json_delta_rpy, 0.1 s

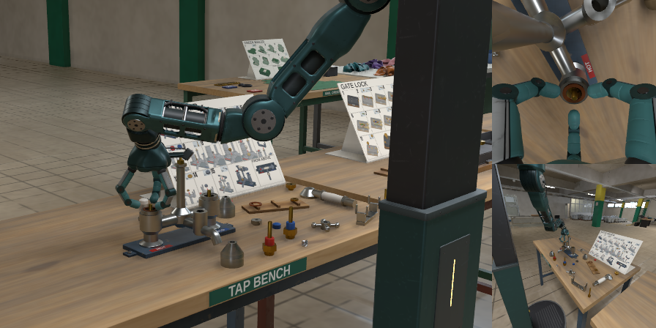R 442 288 962, 0 1 -100, -58 82 0, 44, tips 0 -30 136, 26 15 136, -26 15 137. Base. Camera -868 1291 1465, 69 -69 -24, -71 -71 1

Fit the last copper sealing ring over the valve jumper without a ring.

{"arm": {"position": {"x": 15.3, "y": -2.4, "z": 13.6}, "rotation": {"roll": 2.2, "pitch": -1.5, "yaw": -0.5}, "grip": 0.30}}
